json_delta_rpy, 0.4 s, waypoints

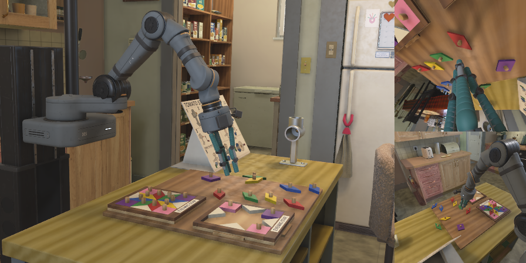R 640 100 908, 30 9 -95, -93 -19 -31, 21. Base. Camera 1115 -1156 1256, -42 89 -17, 90 43 3

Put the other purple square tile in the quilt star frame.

{"arm": {"position": {"x": -114.2, "y": 101.3, "z": -22.0}, "rotation": {"roll": -2.5, "pitch": 5.7, "yaw": -8.0}}, "base": {"forward": 0.0, "left": 0.1, "turn_left": 0.0}}
